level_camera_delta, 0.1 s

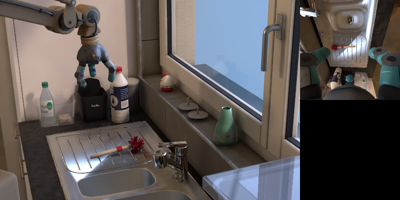R -203 520 1655, 7 100 6, -97 5 25, 90, tips 0 -56 120, 47 27 120, -47 27 120. Camera 907, -1 35 94, 100 3 0

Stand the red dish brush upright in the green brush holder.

R520532535502492497508t500497500i504502500m496502500
